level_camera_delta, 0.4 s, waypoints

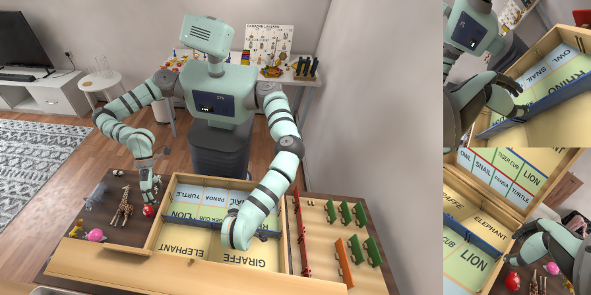R -238 648 396, 24 97 -5, -15 -1 -99, 34, tips 13 16 105, 20 62 105, 5 62 105. L 35 699 324, -2 100 8, 7 8 -99, 28, tips 12 -19 105, 20 -59 106, 6 -60 106. Base. Camera 818, -1 71 70, 100 1 0

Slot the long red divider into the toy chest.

R462484530501501500501t500500500i500500500m500500500 L550500490500467499501t500500500i500500500m500500500 B500500500
